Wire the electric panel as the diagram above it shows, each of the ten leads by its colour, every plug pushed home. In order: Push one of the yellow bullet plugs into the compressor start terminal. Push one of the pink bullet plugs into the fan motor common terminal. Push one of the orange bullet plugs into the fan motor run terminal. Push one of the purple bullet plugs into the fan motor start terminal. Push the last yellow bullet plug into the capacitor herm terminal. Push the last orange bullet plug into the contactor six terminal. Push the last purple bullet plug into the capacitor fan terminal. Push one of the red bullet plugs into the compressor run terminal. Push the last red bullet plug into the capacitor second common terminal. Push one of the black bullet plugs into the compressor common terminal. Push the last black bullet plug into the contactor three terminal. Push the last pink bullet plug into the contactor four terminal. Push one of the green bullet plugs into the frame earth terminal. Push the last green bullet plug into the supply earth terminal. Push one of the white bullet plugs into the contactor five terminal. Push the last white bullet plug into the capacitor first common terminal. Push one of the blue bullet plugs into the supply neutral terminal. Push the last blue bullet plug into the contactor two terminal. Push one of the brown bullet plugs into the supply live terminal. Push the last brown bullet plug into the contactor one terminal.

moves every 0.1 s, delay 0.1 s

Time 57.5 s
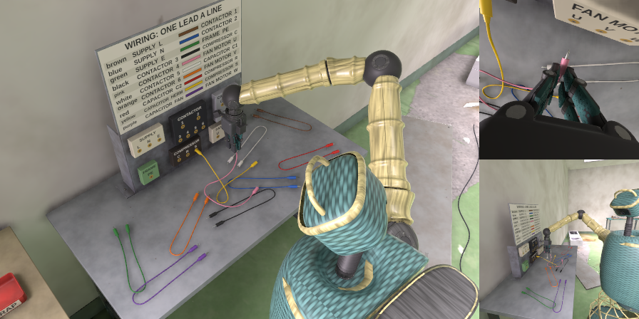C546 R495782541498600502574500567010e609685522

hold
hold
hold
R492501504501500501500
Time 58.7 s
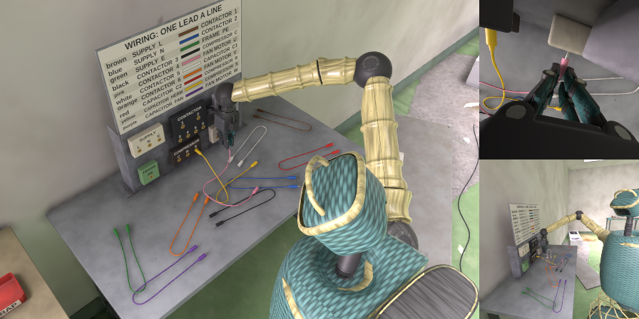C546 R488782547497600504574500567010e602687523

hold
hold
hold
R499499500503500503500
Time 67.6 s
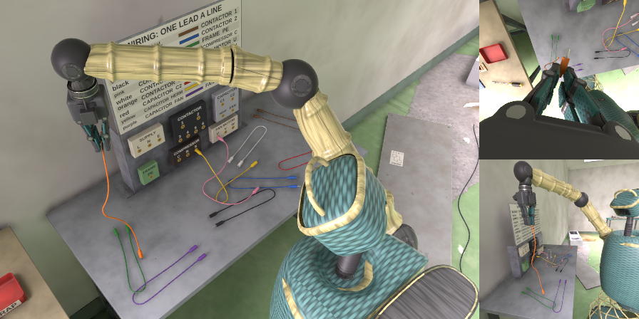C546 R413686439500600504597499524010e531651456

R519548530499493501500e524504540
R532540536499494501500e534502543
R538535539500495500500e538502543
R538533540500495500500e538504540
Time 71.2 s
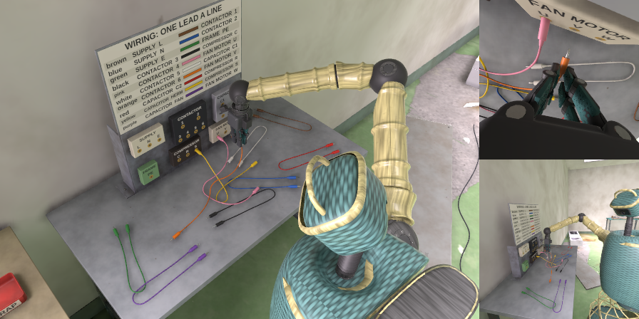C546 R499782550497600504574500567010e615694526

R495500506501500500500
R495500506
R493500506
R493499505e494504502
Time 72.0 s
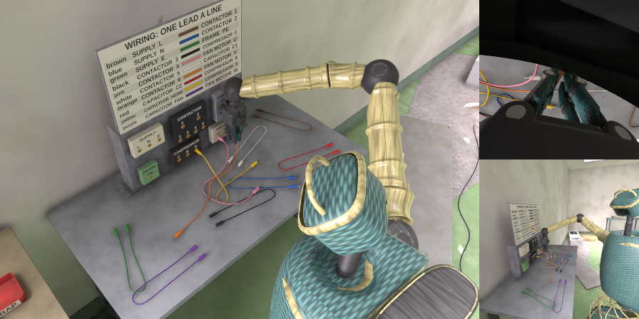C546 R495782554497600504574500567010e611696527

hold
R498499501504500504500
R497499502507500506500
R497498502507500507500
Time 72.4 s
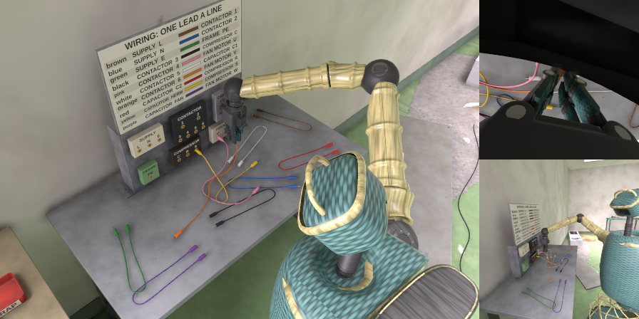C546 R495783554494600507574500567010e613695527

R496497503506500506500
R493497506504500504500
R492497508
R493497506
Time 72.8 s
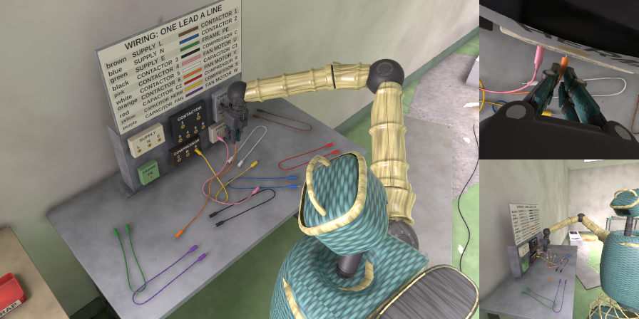C546 R494783555489599512574500567010e614695526

hold
R495498504
hold
hold
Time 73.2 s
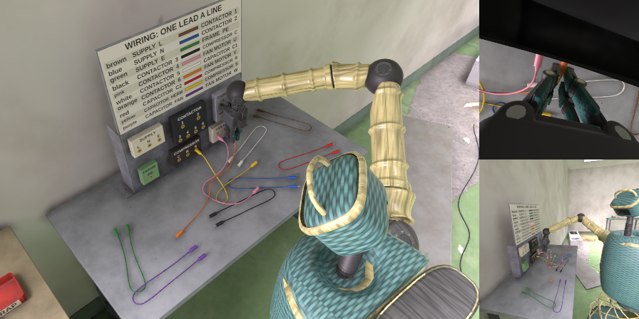C546 R493783555490599512574499567010e614695526

R498498501
R500498499
hold
R500498499
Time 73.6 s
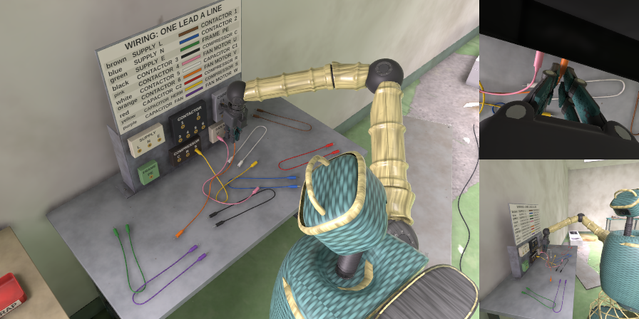C546 R493783555489599513574500567010e614694526

R500498499
hold
R500498499500500501510
hold
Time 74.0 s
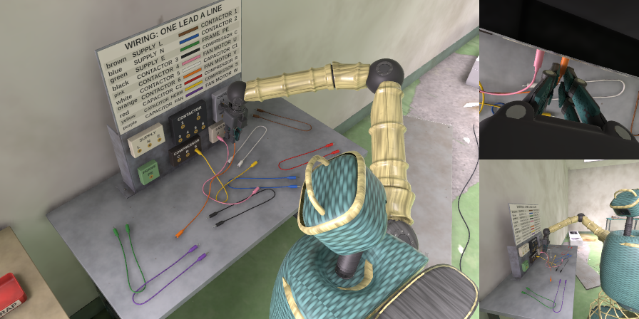C546 R493783555488598513574500567014e615694526

hold
hold
R501499499
R503489497e506498498
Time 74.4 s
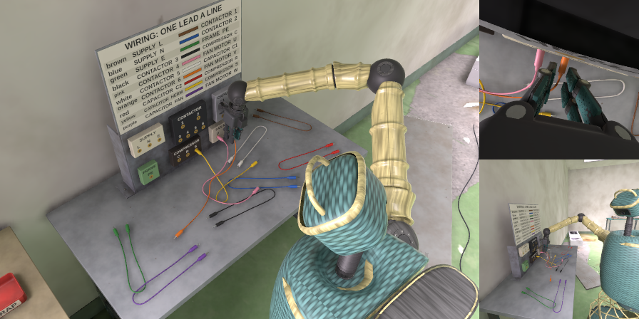C546 R494782555488598513574500567020e615694526

R507480492e511495496
R518479479e522492493
R525484466501501500527e529491491
R521491453500506499500e521488490
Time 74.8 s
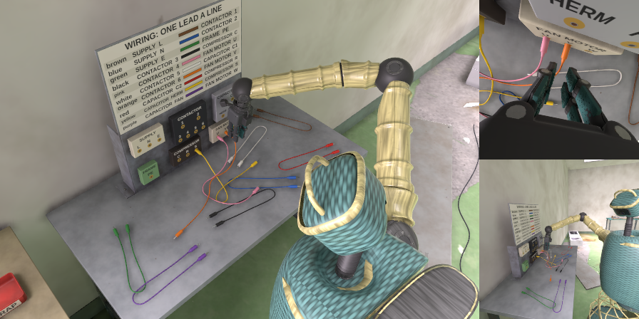C546 R501775547487598514574500567022e625691523

R509496445498512499500e504483490
R493501442498517498500e483478491
R483503443498521498500e465476492
R477505444497523498500e457475491
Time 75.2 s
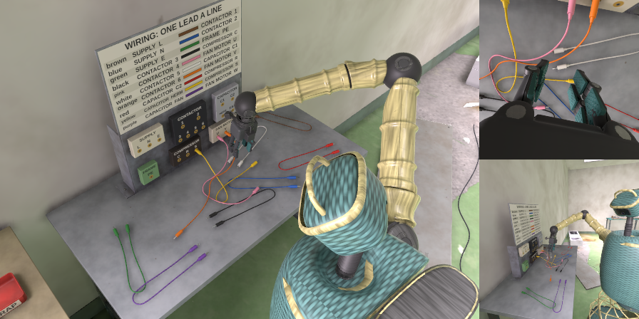C546 R499774523492599515588500547047e619683519

R476505444497523499500e453475488
R476505442497523499500e452476486
R476505443497523500500e452478485
R475505443497523500500e451480483
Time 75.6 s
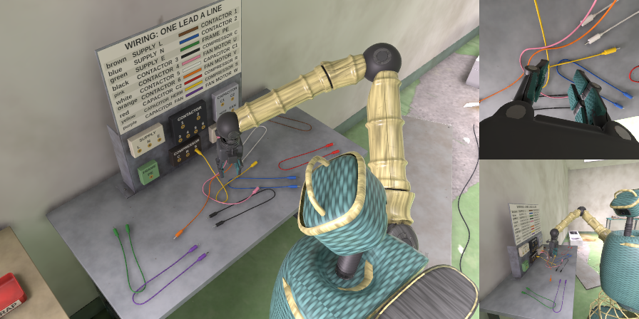C546 R488777496499599513600500510047e599672513

R475505443497523500500e451482480
R475505443496522500500e451483478
R476504444496522500500e453484476
R476504444497523501500e454485473
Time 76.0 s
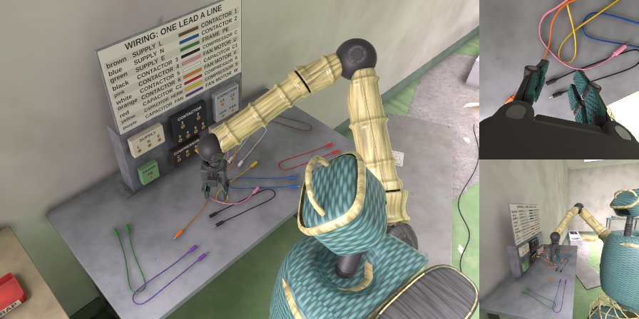C546 R478779475503600509598499480047e577664504

R475505443497523501500e455487471
R475504443497523501500e455487469
R475505443497523501500e457488467
R476505444497522502500e459482455
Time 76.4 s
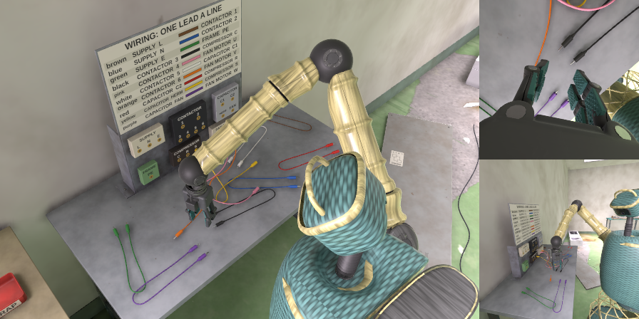C546 R468781451504600506585499448047e557657490

R478504447498521502500e463473438
R482502458498517502500e472473438
R487502471498511501500e481481452
R493501487498506501500
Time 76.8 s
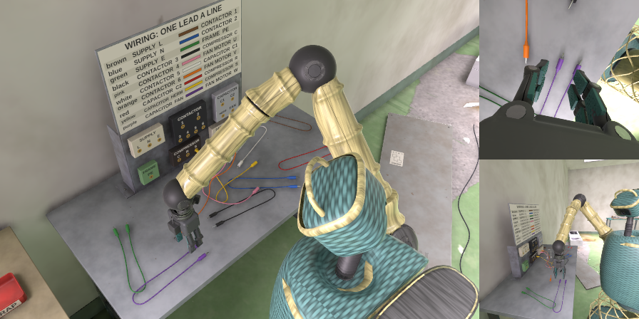C546 R459783432504600503569500428047e544647465

R497500496499502501500
hold
hold
R499509501500500500476e494499491
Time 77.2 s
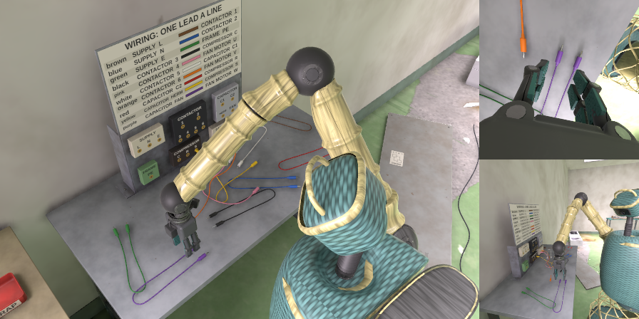C546 R459783432503600502569500427047e543647464

R499518502e487498480
R498523502e484499476
R498524503500501500500e483501478
R499521502e485503486
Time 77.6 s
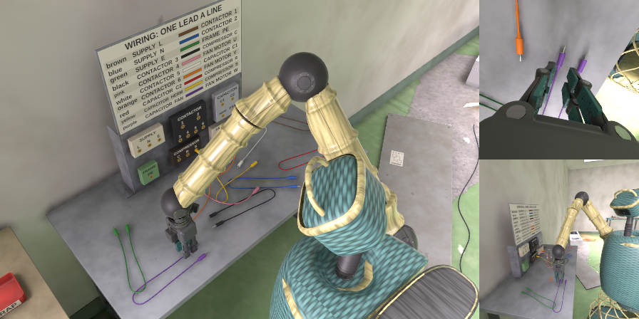C546 R459792433503600502568499427023e536647455

R500515501e490503494
R501509500e494503498
R500506500e496502499
Re498501499
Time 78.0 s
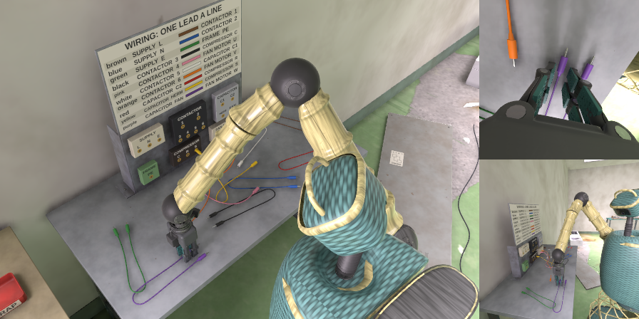C546 R458797433503600502568499426023e533648454

hold
hold
R500501499500500500476
hold
hold
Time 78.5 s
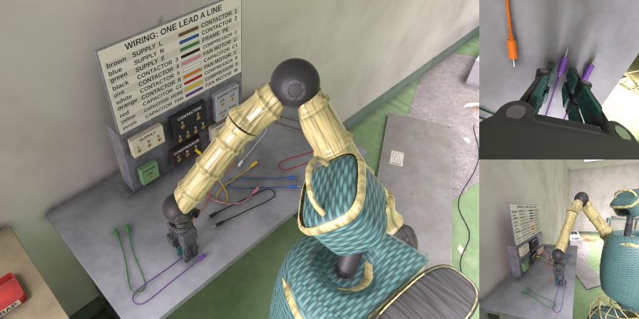C546 R458797433502600502568500426015e533648453

hold
R500494500
R500482500
R498464498500499500500e522488504
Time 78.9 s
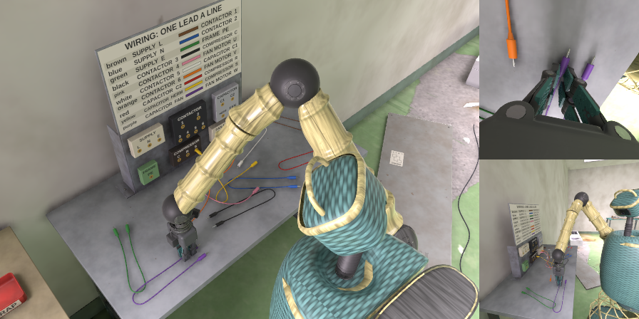C546 R458795433503600502568500427010e535646453

R496448496500497500500e529485506
R493439494500495500500e531484505
R491436492500495500500e529486503
R489434491500494499500e526488502
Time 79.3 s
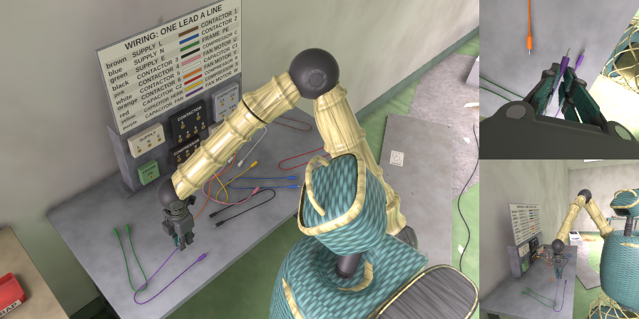C546 R456772431502600502572500430010e548640455

R489434491500494499500e522490500
R489433491500494500500e519491499
R490433490500494500500e516492498
R489433490500494499500e512494496
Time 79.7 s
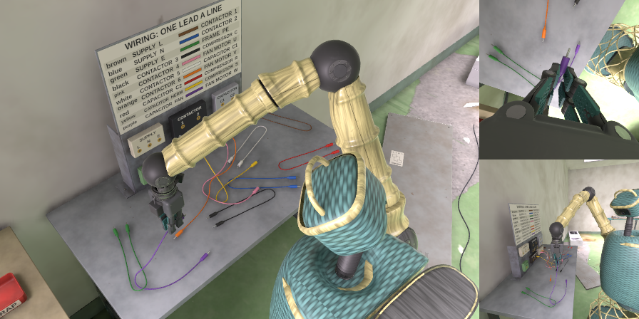C546 R451743427502600503577500437010e557635454

R489434490500494499500e508495494
R489434490500494500500e506495493
R489434490500494500500e503496491
R489433490500494500500e499497490
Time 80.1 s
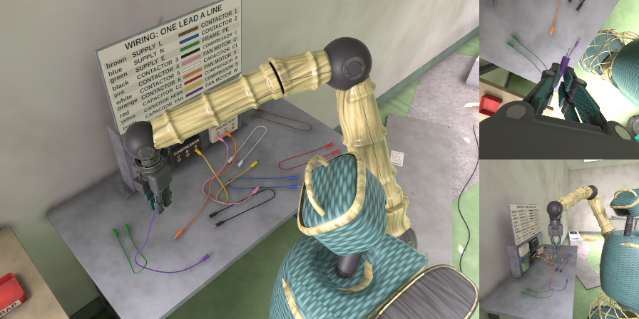C546 R447715423502600503583500444010e560633451

R488434490500493499500e495498488
R489434490500493499500e492498486
R489434490500494500500e489499485
R491433493500494500500e488500485
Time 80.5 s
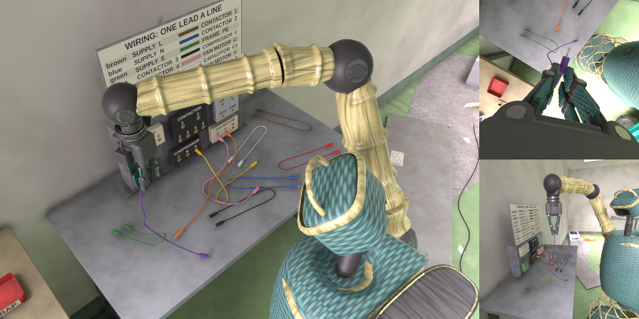C546 R442686419502600503588500452010e558632445

R494434498500493500500e487501486
R503439509500492500500e495501494
R516448525500491500500e507499507
R529464541500491500500e522498521
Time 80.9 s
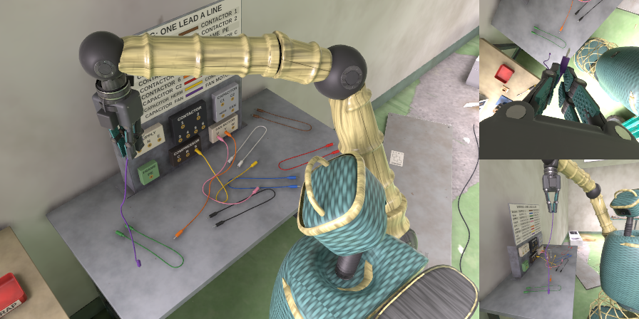C546 R442659420501600503593500462010e556632443

R537481551500492500500e534498532
R540494554500493500500e540501537
R541500553501494499500e542503538
R541503553501494499500e541506537
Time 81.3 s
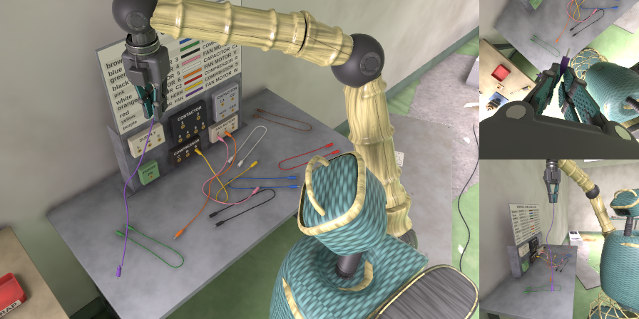C546 R458651441500600503596501474010e573632459

R541503554500494499500e541508536
R542503555500494499500e541511534
R541503554500494500500e540512532
R541503553501494500500e538514530
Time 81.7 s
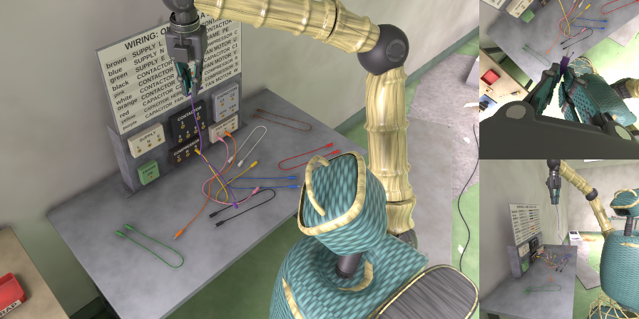C546 R479653467500600503599500484010e592637474

R541503553501494499500e536515528
R541503553501494499500e535517527
R540503554500494500500e534518525
R531502541500496499500e525514518
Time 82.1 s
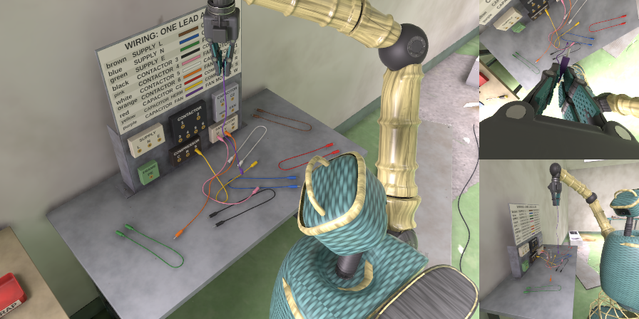C546 R495654487500600503600500492010e608644485

R515501520
hold
hold
hold
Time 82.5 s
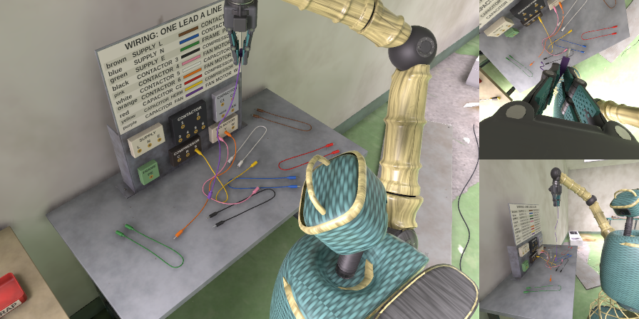C546 R501655495501600503600499494010e611646487

hold
hold
R499500499
R499500499
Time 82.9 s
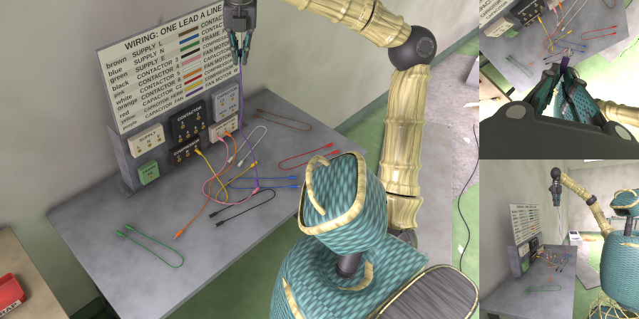C546 R501655495501600503600499494010e611646487

hold
hold
R517501522500497500500
R535502545500494501500e527518518
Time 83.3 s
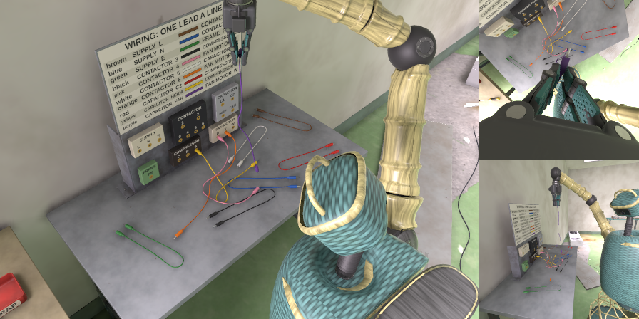C546 R501655496501600504600499495010e613647488

R545503557500494501500e531523523
R543504556500494500500e528522520
R538503551501494499500e525517512
R538503551501494499500e525510504
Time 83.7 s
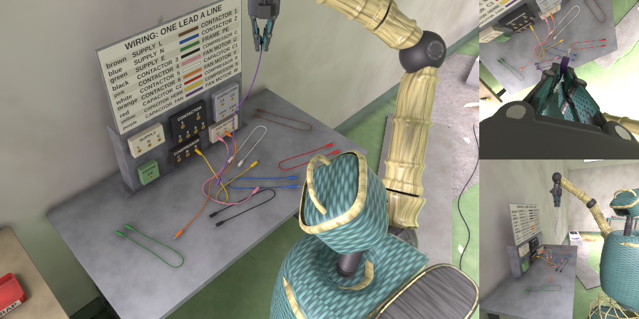C546 R520656520499600503600501504010e626656497

R542503553501494499500e524506499
R543504554501494500500e522506499
R541506553501494500500e520508501
R540510552501494499500e517510504
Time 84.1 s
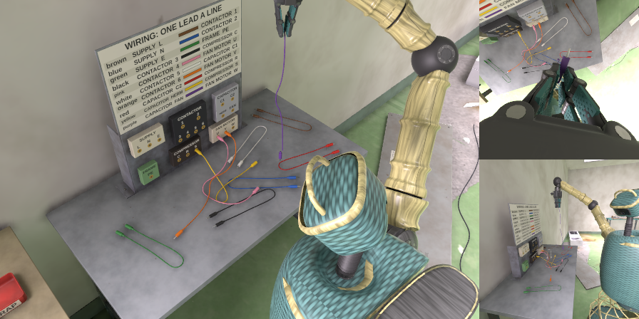C546 R538658542499600503599501513010e635660497

R539516552501494499500e517515508
R539521551501494500500e517520512
R537526549501494500500e517523513
R535532546501493499500e517524513
